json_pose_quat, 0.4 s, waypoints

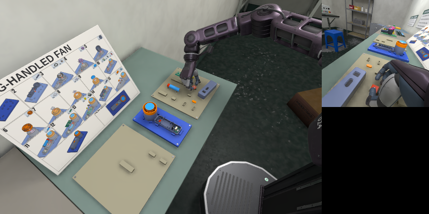R 476 -205 14, -46 12 -88, 25 97 0, 12, tips 15 22 90, 14 57 92, 6 37 62, -9 34 55, -18 33 50. Base. Camera 383 332 561, 27 -55 -79, -91 -42 -2
{"arm": {"position": [0.476, -0.205, 0.014], "rotation": [0.241, -0.121, -0.962, -0.032], "gripper": 0.012, "thumb": [0.015, 0.022, 0.090], "index": [0.014, 0.057, 0.092], "middle": [0.006, 0.037, 0.062], "ring": [-0.009, 0.034, 0.055], "little": [-0.018, 0.033, 0.050]}, "base": [0.000, 0.000, 0.000]}

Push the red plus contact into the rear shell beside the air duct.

{"arm": {"position": [0.483, -0.212, 0.013], "gripper": 0.011, "index": [0.014, 0.056, 0.092]}}
